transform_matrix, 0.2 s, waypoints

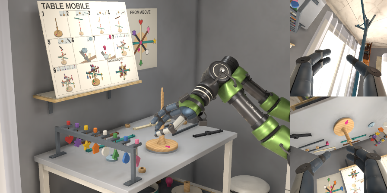R 538 -301 989, 69 -16 -71, 42 88 21, 39, tips 0 -28 145, 12 28 147, -12 27 146. L 538 298 1049, 79 19 -59, -39 89 -23, 39, tips 0 28 146, 12 -28 146, -12 -28 146. Base. Camera 192 1391 1405, 33 -92 -22, -94 -33 0
right matrix: -0.592 0.422 0.686 0.538 0.441 0.883 -0.162 -0.301 -0.674 0.206 -0.709 0.989; gripper: 0.039; thumb: 0.000 -0.028 0.145; index: 0.012 0.028 0.147; middle: -0.012 0.027 0.146
left matrix: -0.480 -0.387 0.787 0.538 -0.409 0.893 0.190 0.298 -0.777 -0.231 -0.586 1.049; gripper: 0.039; thumb: 0.000 0.028 0.146; index: 0.012 -0.028 0.146; middle: -0.012 -0.028 0.146
base: 0.000 0.000 0.000

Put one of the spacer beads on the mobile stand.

right matrix: -0.592 0.422 0.686 0.538 0.441 0.883 -0.162 -0.301 -0.674 0.207 -0.709 0.964; thumb: 0.000 -0.029 0.145; middle: -0.012 0.028 0.147
left matrix: -0.480 -0.387 0.787 0.538 -0.408 0.893 0.190 0.298 -0.777 -0.230 -0.586 1.024
